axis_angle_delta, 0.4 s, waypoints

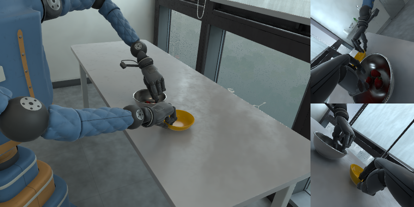R 525 281 34, 22 47 -86, 35 78 52, 0, tips 17 37 123, 24 52 125, 6 51 125, -13 42 56. L 430 431 47, 27 2 -96, -69 70 -18, 14, tips 17 -26 123, 25 -69 125, 6 -44 70, -13 -41 62. Camera 714 -477 538, -26 84 -48, 95 32 5

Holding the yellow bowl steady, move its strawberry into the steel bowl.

right position: 0.0 0.0 0.0; thumb: 0.1 1.1 -0.3; index: 0.0 -0.6 -0.2; middle: 0.0 -0.5 -0.3; ring: 0.0 0.0 0.0
left position: 0.1 0.0 6.6; gripper: 1.6; thumb: 0.0 0.2 0.0; index: 0.0 -0.1 0.0; middle: 0.0 0.0 0.5; ring: 0.0 0.1 0.5
